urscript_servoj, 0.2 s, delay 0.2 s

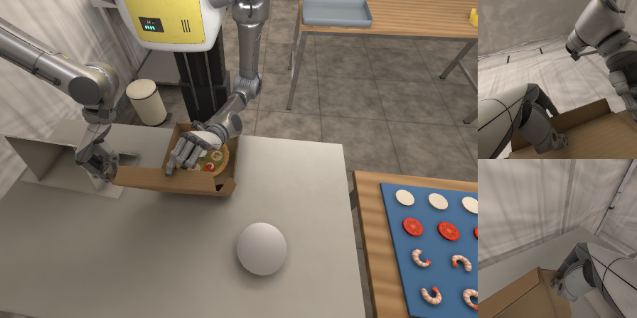R joints 112 33 -116 114 -115 64 -2, 555 -48 1103, 25 40 -88, 57 -80 -19, 0, tips 19 50 131, 17 64 135, 7 49 68, -11 47 60. L joints -12 0 -19 117 -38 7 43, 549 111 1145, 89 -38 -25, -28 -2 -96, 19, tips 14 -24 135, 17 -71 134, 7 -47 80, -11 -44 71. Torso joints 887. Base. Camera 787 313 1603, -54 -10 -84, -14 99 -3
servoj([1.9528, 0.5812, -2.0324, 1.9907, -2.0127, 1.1135, -0.0401]) # right
rq_move(255) # right
set_thumb([0.019, 0.050, 0.131]) # right
set_index([0.017, 0.064, 0.135]) # right
set_middle([0.007, 0.049, 0.068]) # right
set_ring([-0.011, 0.047, 0.060]) # right
servoj([-0.2057, 0.0024, -0.3304, 2.0454, -0.6565, 0.1248, 0.7547]) # left
rq_move(209) # left
set_thumb([0.014, -0.024, 0.135]) # left
set_index([0.017, -0.071, 0.134]) # left
set_middle([0.007, -0.047, 0.080]) # left
set_ring([-0.011, -0.044, 0.071]) # left
set_torso([0.887])
set_base([0.000, 0.000, 0.0000])

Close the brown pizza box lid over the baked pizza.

servoj([1.9534, 0.5806, -2.0323, 1.9872, -2.0079, 1.1132, -0.0450]) # right
set_thumb([0.019, 0.065, 0.124]) # right
set_index([0.020, 0.046, 0.129]) # right
servoj([-0.1659, 0.3479, -0.4661, 2.2808, -0.5319, -0.2744, 0.9509]) # left
rq_move(208) # left
set_thumb([0.014, -0.025, 0.134]) # left
set_index([0.016, -0.075, 0.135]) # left
set_middle([0.007, -0.047, 0.081]) # left
set_ring([-0.011, -0.044, 0.072]) # left
set_base([0.000, 0.000, 0.0002])
